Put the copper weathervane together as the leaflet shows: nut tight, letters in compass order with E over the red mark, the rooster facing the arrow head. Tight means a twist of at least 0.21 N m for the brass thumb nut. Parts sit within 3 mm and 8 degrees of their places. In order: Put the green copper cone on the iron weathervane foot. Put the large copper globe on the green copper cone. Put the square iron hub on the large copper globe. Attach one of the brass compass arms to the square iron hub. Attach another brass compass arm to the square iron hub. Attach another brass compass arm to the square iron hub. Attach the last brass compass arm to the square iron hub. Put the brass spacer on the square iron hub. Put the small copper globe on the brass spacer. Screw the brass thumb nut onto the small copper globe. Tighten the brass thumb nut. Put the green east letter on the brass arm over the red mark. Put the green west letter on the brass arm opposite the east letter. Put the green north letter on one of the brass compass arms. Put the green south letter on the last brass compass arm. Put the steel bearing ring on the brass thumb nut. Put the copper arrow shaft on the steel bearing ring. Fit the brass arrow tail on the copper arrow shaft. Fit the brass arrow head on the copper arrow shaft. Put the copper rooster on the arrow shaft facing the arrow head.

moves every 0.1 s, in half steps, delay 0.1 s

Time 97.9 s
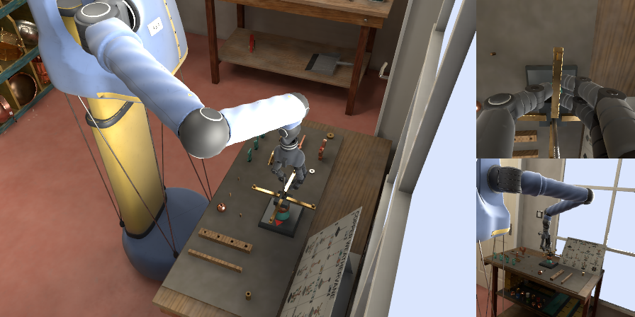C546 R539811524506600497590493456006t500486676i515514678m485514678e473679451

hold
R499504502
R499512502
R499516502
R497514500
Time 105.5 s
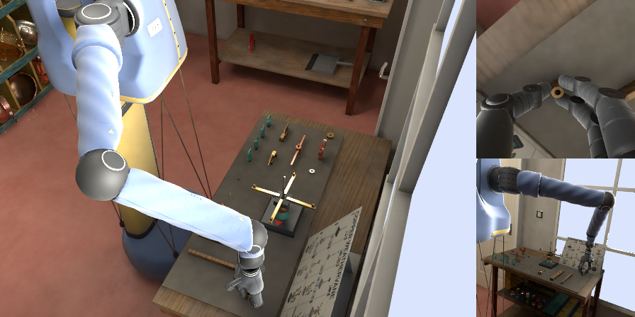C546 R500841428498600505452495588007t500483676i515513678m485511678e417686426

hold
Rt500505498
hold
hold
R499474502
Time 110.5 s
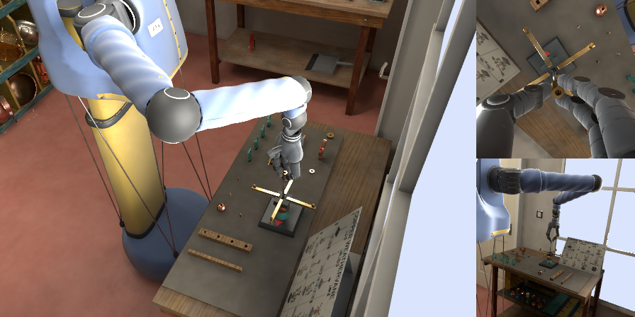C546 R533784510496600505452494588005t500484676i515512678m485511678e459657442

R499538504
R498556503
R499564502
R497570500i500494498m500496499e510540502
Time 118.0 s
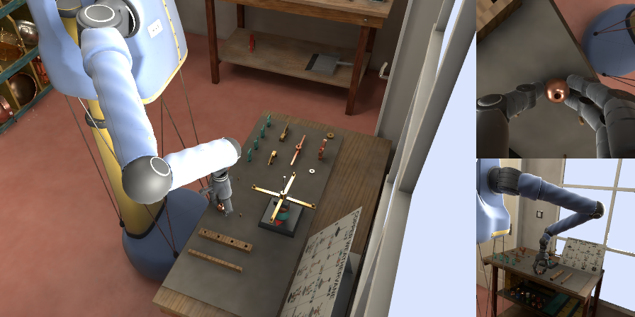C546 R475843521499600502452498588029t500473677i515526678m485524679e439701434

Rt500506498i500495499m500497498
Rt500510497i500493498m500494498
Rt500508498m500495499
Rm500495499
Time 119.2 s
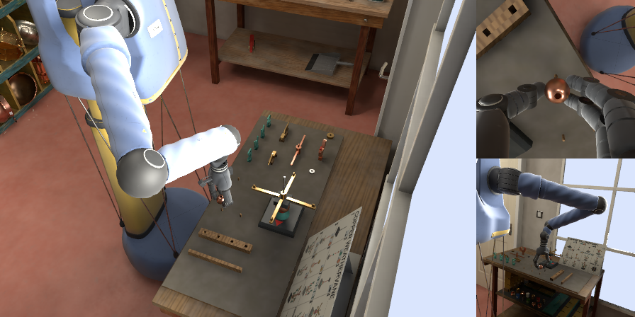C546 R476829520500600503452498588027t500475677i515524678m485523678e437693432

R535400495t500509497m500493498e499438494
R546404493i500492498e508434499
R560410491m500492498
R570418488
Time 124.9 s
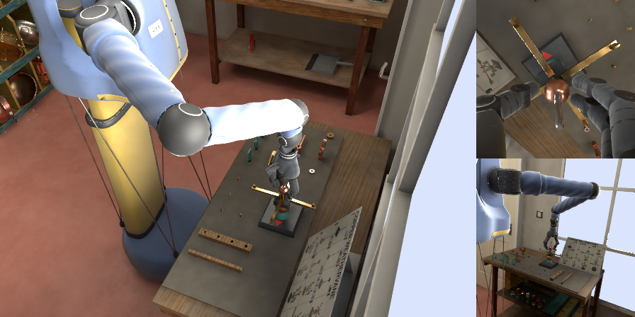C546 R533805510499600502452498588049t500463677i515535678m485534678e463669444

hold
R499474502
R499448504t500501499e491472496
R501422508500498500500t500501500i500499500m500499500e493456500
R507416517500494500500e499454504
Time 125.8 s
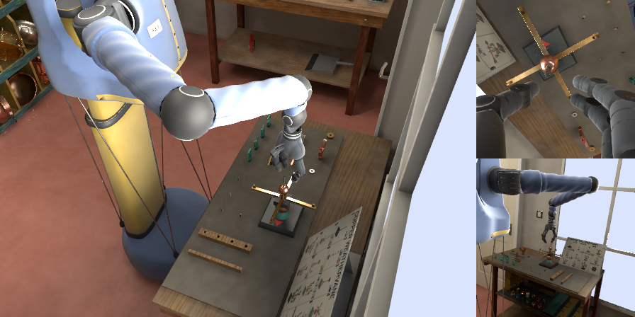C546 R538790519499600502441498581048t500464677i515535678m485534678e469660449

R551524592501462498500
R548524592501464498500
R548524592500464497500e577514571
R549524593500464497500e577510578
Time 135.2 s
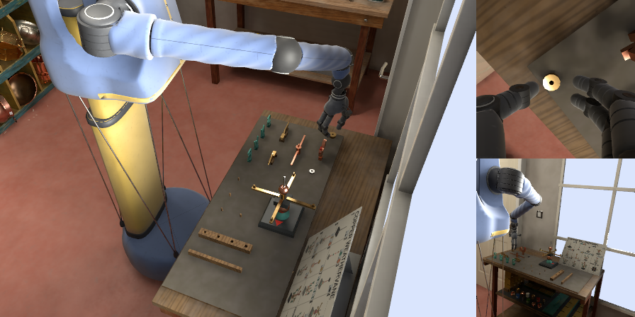C546 R596837624500600499413500451048t500464676i515534678m485534678e527696557

R504534505
R500520500t500501500
hold
R497500500t500504500i500496500m500497500
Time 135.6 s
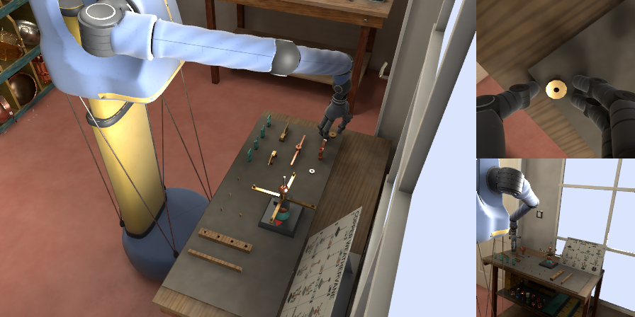C546 R597843625500600499413499451048t500464676i515534678m485534678e527702563

Rt500505500m500496500
Rt500505500i500496500
Rt500505500i500496500m500496500
R500500503t500505500i500495500m500496500
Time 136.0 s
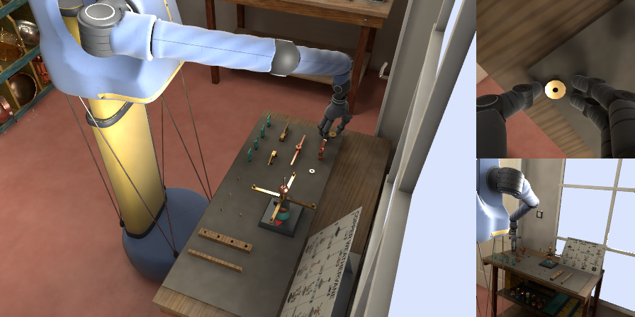C546 R597843624500600499413499451041t500469676i515533678m485533678e527702563

Rt500505500m500496500
Rt500499500m500496500
Rm500496501
Rm500496501
Ri500499500m500495500
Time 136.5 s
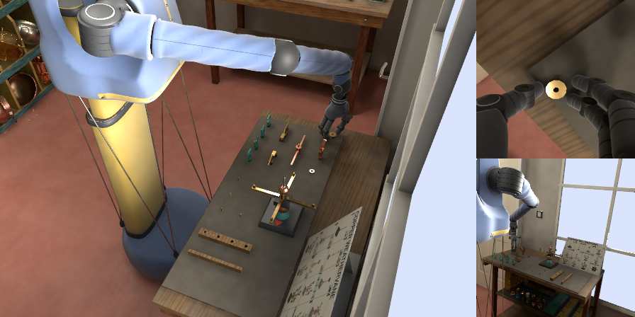C546 R597843625500600499413499451037t500470677i515533678m485527678e526702563

Rm500494500
hold
hold
Rm500493499
Rm500493499
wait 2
Rm500493499
hold
Rt500502500i500498500m500496499
Rt500507498i500495499m500493498
Rt500511497i500491498m500489497
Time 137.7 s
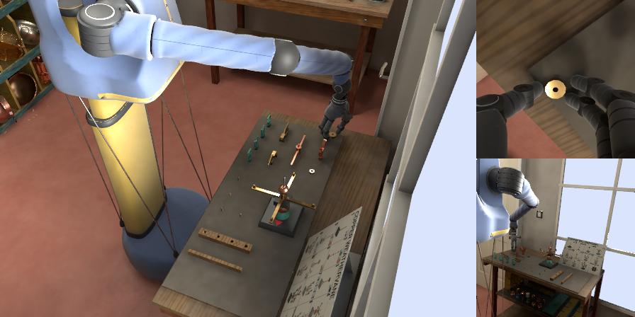C546 R597843624499600499413499451036t500470677i515532678m485526679e527702563

Rt500512496i500491497m500488496
hold
Ri500497499
Rt500510497i500497500m500494499
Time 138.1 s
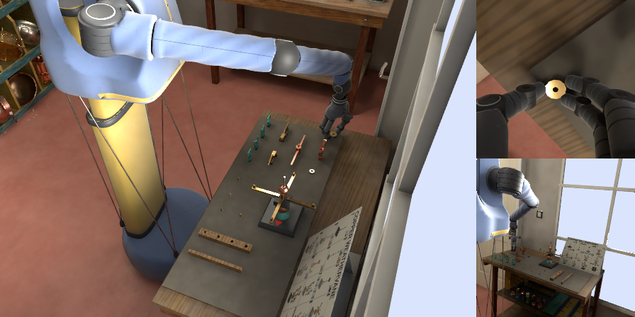C546 R598844625500600499413500451024t500474675i515522676m485518676e527702563

R496498499500500500500
hold
Rt500511497m500494498
R496494499
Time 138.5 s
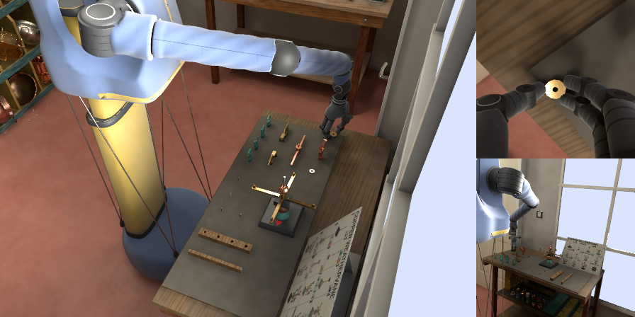C546 R598844625500600500413500451023t500474676i515521676m485518677e527702562

R496474499t500512497
R495450497i500498500
R492424487500496500500i500496499m500491498
R483412476500490500500m500489497
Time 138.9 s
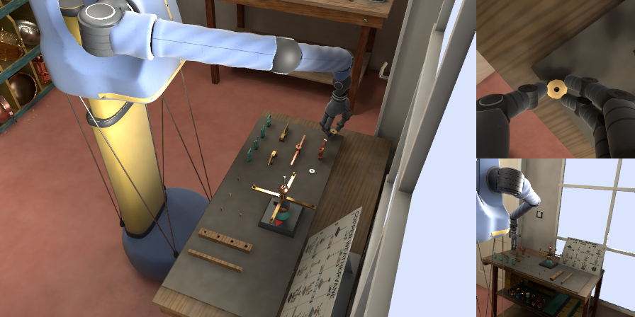C546 R597837624500600500413500451021t500477676i515522677m485520677e527698560

R473414454500482500500i500494498
R459424432500474503500m500488496
R451436419500468503500
R447446412500464503500
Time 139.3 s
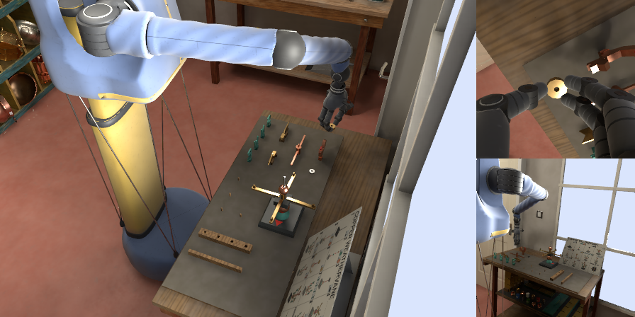C546 R591820613501600499421500438021t500477676i515521676m485519678e528683544

R446452410500464503500e478436409
R446452410500464503500
R446452410500464503500
R446452410500464503500
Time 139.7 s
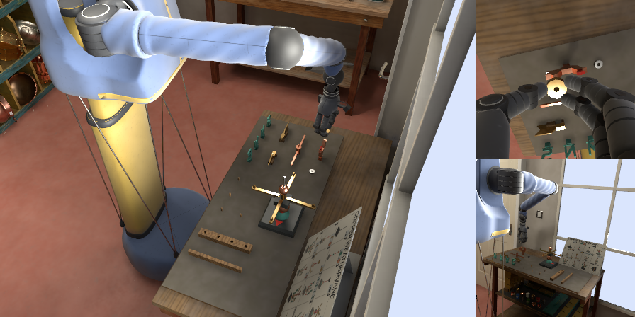C546 R580810594501600500441500420021t500477676i515521676m485519678e523668523

R446452410499464502500
R444452412499462502500
R444452412500462503500e455440429
R446452410500464503500
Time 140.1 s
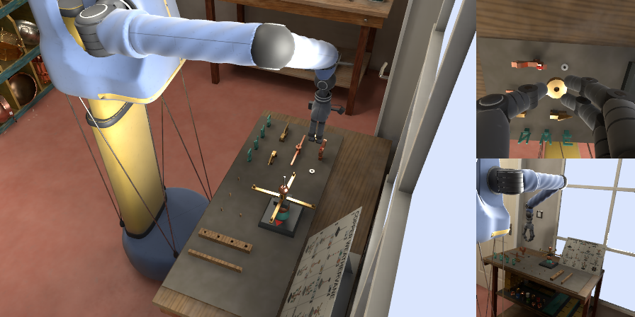C546 R569800574501600500465500406021t500477676i515521676m485519678e515655504

R446450413499464502500
R446452413499464502500
R446452413500464503500e433478414
R447452412500464503500e429486413
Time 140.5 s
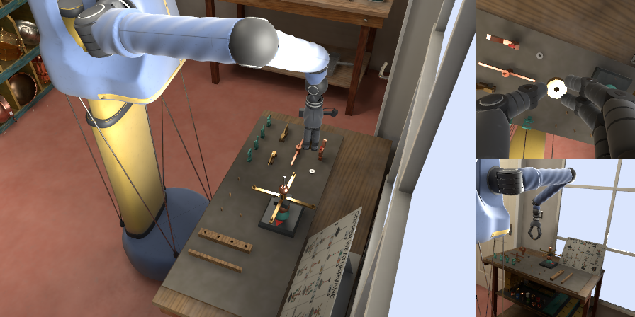C546 R559790555502600500491500400021t500477676i515521676m485519678e503642488

R447454412499464502500e424494413
R449452413499464502500e419496414
R446452413499464502500
R446452413499464502500
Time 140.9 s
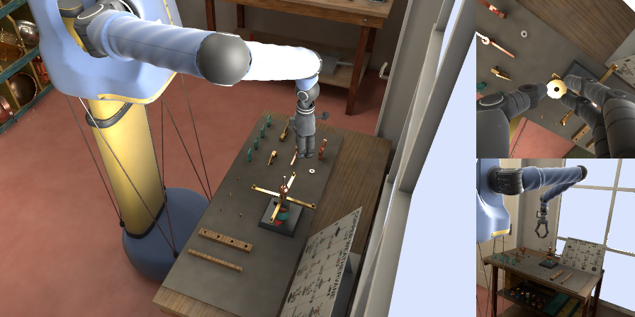C546 R549782537501600500514500401021t500477676i515521676m485519678e486639468

R448452414499464502500
R449454416499466502500
R452470425499470502500e421506445
R460490438499474502500e437528451
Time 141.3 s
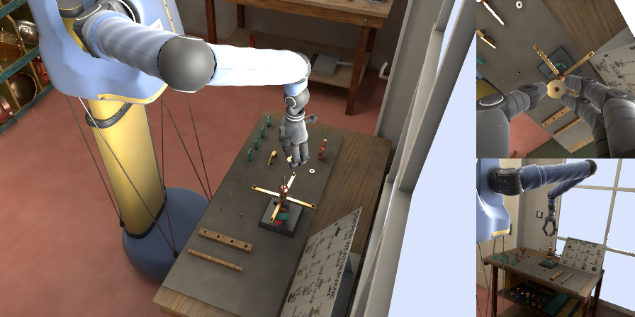C546 R537772516501600500542499409021t500477676i515521676m485519678e468632455

R476516464499484502500
R492532490
R502526504
hold
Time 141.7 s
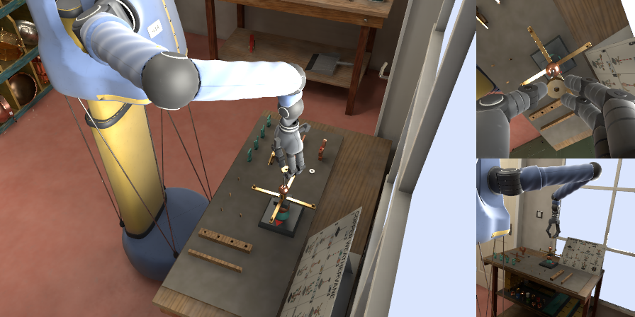C546 R533776508500600500551500414021t500477676i515521676m485519678e460637448

hold
hold
R496496502
hold
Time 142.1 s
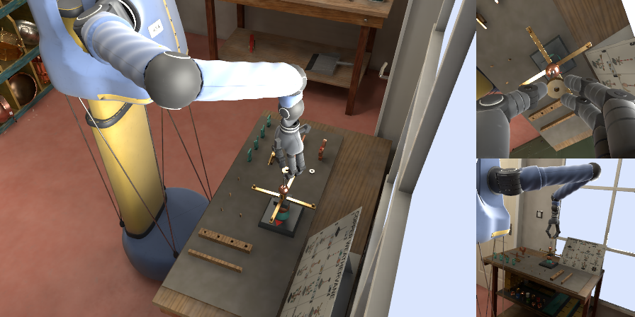C546 R533776509501600500551499414021t500477676i515521676m485519678e460638448

R499498504
R501498506
hold
hold
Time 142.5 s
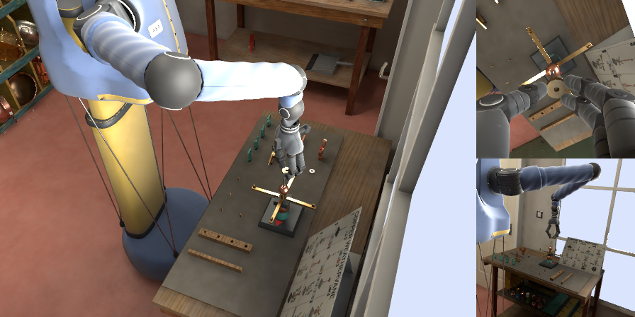C546 R534776509501600500551499414021t500477676i515521676m485519678e461638448

R498496503
hold
R497502505
R496512509
R495520511498500499500
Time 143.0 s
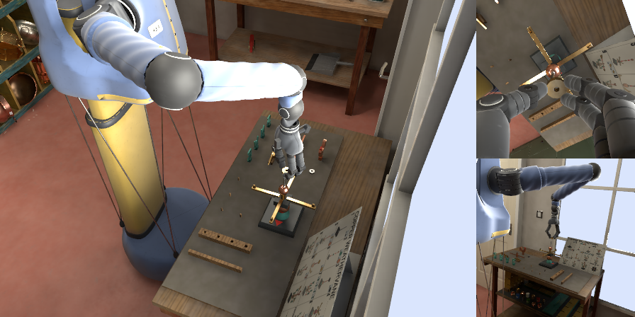C546 R533777509501600500551499414021t500477676i515521676m485519678e461638448

R493524510
R494520508
R495514507
R497510505
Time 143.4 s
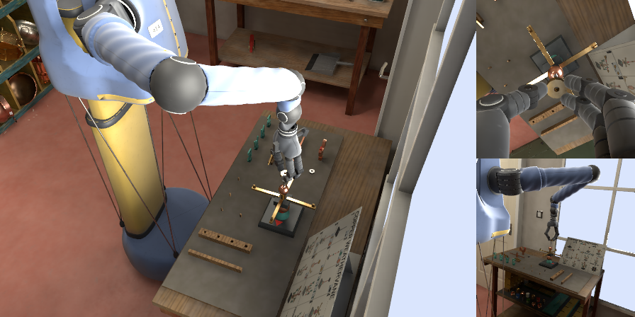C546 R533782511501600499551499414021t500477676i515521676m485519678e463641448

R498508503
R500506503
R500508503
R498506503
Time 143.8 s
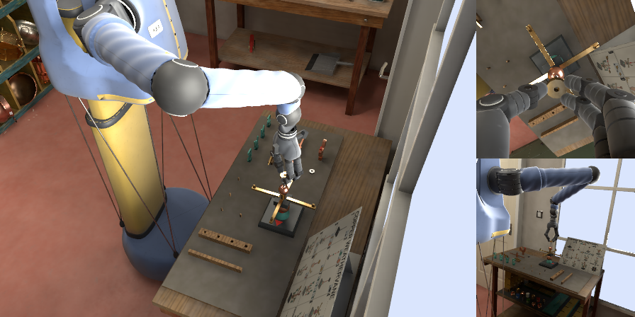C546 R533785511501600499551499414021t500477676i515521676m485519678e464643448

hold
hold
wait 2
R499516504t500508498m500488496
R500536503
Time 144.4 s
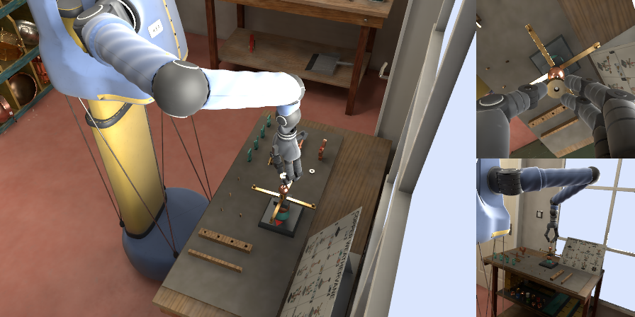C546 R532786511501600499551499414021t500477676i515521676m485519678e464644448

R499540502
R498532503e501538491
R499520504e495540487
R498514503e492538487
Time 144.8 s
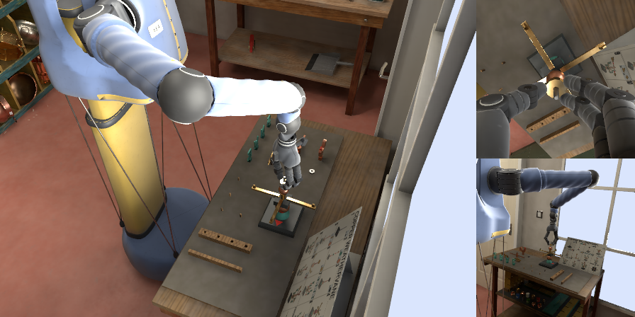C546 R533793511501600499551499414021t500476677i515521676m485518678e466650448

R498506503e496520495
Re498508499
hold
hold
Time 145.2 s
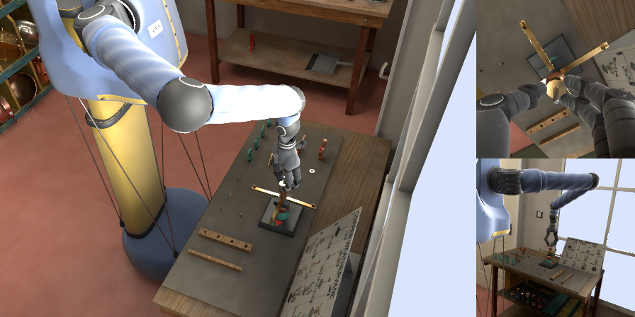C546 R532795510501600499551499414021t500476677i515521676m485518678e465654447

R499500504498526499500
R498500503498556499500
R500500503500578500500
R500500503500590500500e500522497
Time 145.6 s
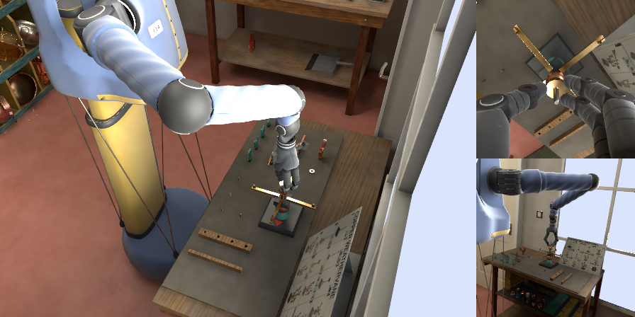C546 R532795510501600498533498406021t500476677i515520676m485518678e465655446

R500500503500596500500
R500500503499600502500
R500500503499600502500
R500500503498600499500e495522494
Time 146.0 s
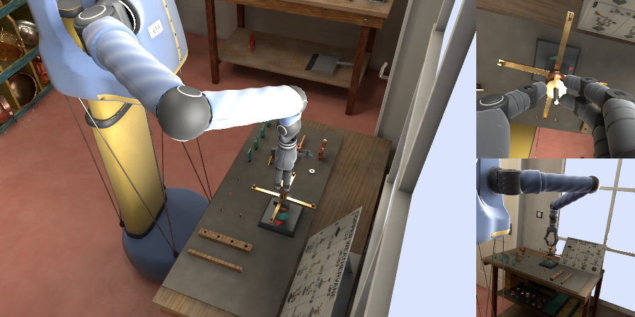C546 R533796511500600499466499406021t500476677i515520676m485518678e464660445

R502498501498598499500
R502500501497598500500
R500500500499598502500e493520493
R500498500500600500500
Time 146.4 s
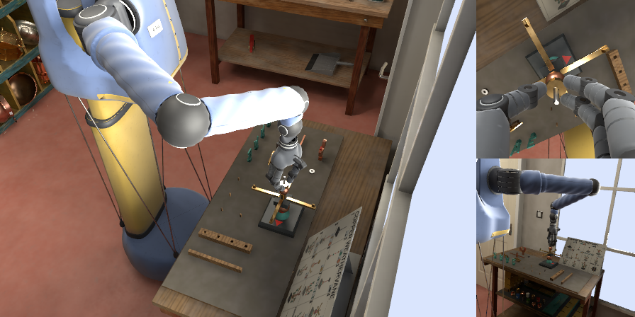C546 R533796511499600499412498452021t500476677i515520676m485518678e464664444

R500500500498600499500
R500500500497598500500
R500500500499598502500e492518494
R498500499500600500500
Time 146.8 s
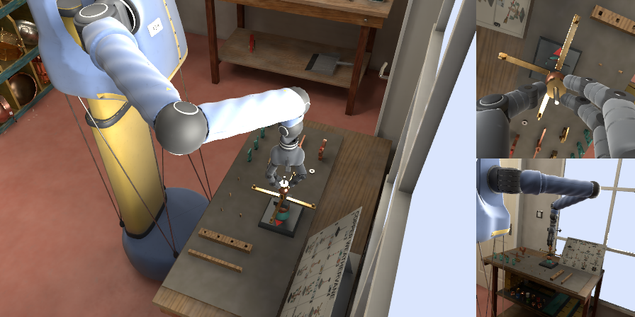C546 R533796511498600500402498522021t500476676i515520676m485518678e462668443

R498498499498600499500
R498498499497600500500e489522492
R497500500499598502500
R497500500499598502500
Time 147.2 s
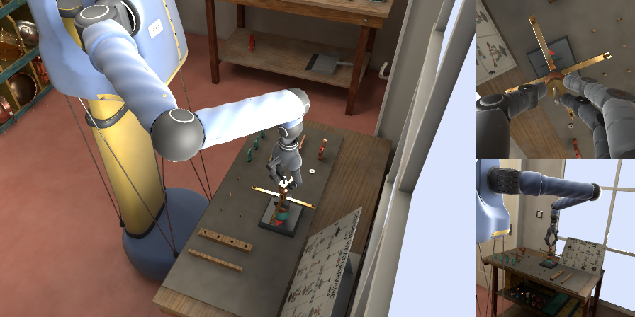C546 R533796510499600501442498581021t500476676i515521676m485518678e459672441

R497500500500598500500e489514492
R497500500500600500500
R496500502499600502500
R496500502499598502500
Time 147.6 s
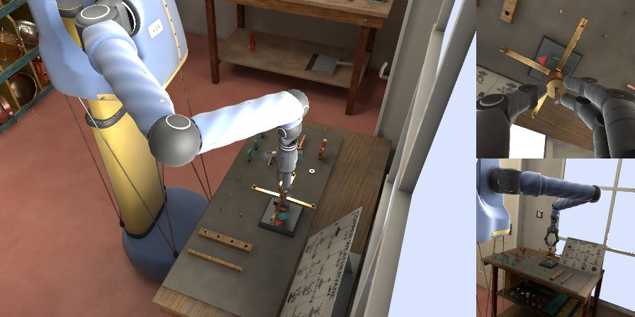C546 R533796510500600502510498599021t500476676i515521676m485518678e457675440

R496500502498598499500e489518495
R496498502498598499500
R496498502499598502500e497514498
R498500503499598502500
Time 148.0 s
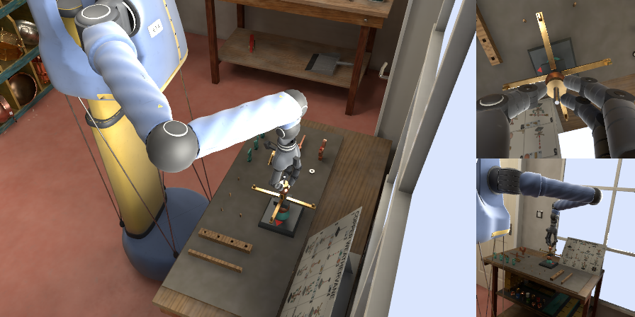C546 R533796510502600501573498568021t500476676i515520676m485518678e456679439

R498498503500598500500e494518498
R498498503500598500500
R497500505500594500500t500510497i500497500e503500502
R498500506500582500500t500511497i500496500m500488496e514470505
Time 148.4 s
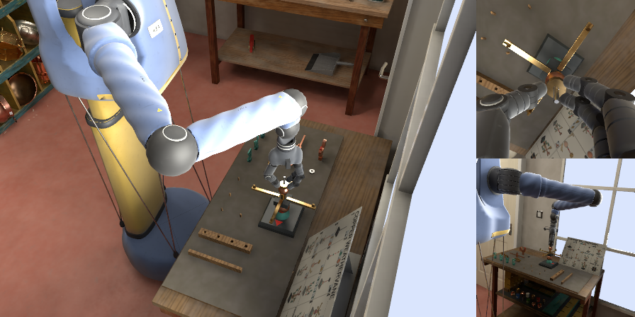C546 R533796510502600501600498502021t500476677i515520676m485518678e455682439

R499498504500562500500e514452505
R499498504500532500500
hold
R498500503
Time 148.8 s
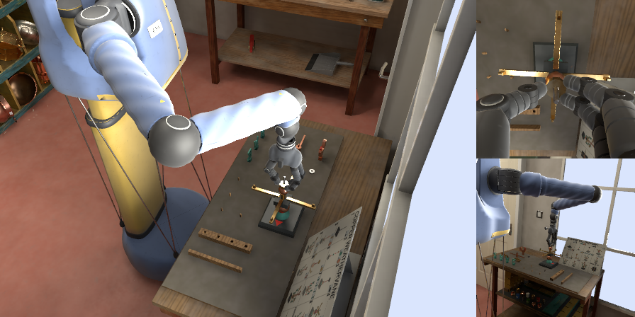C546 R532796510502600500591498458021t500475677i515520677m485518678e458675440

hold
Rt500507498i500497499m500492497
Rt500502500i500499500m500498500
Rt500499500i500501500m500501500
Rt500497500i500503500m500502500
Rt500496500i500504500m500503500
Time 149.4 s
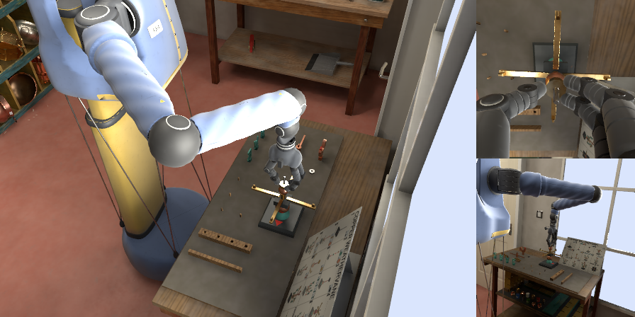C546 R532796510502600500590498457023t500474677i515521677m485519678e458675440

Rm500503500
Rt500499500i500501500
hold
R499498502500492500500i500500501m500504500
R499502502500468500500i500501501e500494500
